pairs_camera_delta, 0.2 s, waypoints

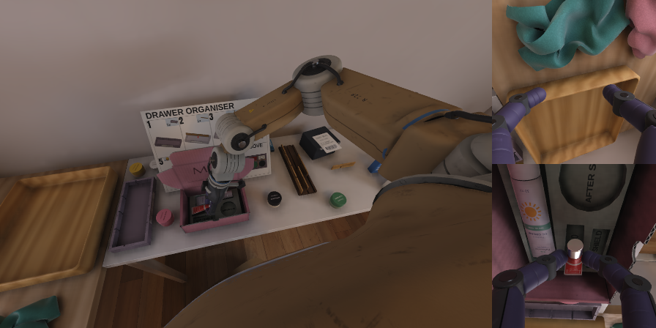R -126 137 596, -35 62 70, 21 78 -59, 13, tips 0 -15 146, 0 15 146. L -538 314 327, -35 40 85, -93 -3 -37, 59, tips 0 38 146, 0 -37 147. Base. Head -32 52. Camera 614, 0 -62 -79

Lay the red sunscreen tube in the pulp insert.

R: position x=+0 y=+5 z=+6 rotation rx=+0.1 ry=-0.2 rz=+0.2 grip=-13 thumb thumb_x=+0 thumb_y=+3 thumb_z=-1 index index_x=+0 index_y=-5 index_z=-2 | L: position x=+0 y=+0 z=+0 rotation rx=+0.0 ry=+0.0 rz=-0.1 grip=+1 thumb thumb_x=+0 thumb_y=+0 thumb_z=+1 index index_x=+0 index_y=+0 index_z=+0 | base forward=+0 left=+0 turn_left=+0.0
